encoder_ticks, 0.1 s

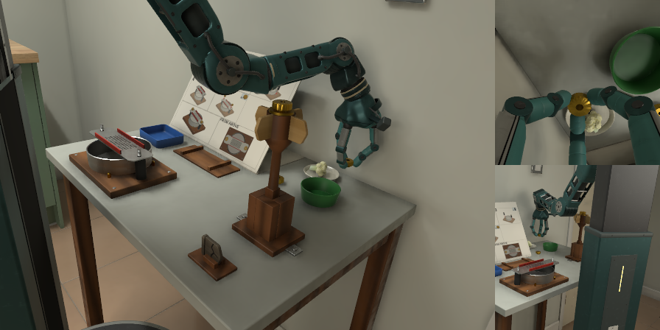R joints -8 29 72 -25 -70 -139, 596 31 76, 0 0 -100, -86 50 0, 21, tips 0 -17 152, 19 11 152, -15 9 152. Torso joints 718. Base. Camera 94 -631 411, 32 85 -42, 94 -32 7
1952,2376,2870,1759,1256,464,21,0,-17,152,19,11,152,-15,9,152,718,0,0,2048

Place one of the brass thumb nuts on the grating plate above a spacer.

1914,2336,2996,1768,1177,430,6,0,-7,148,4,3,145,-3,3,146,718,0,0,2048
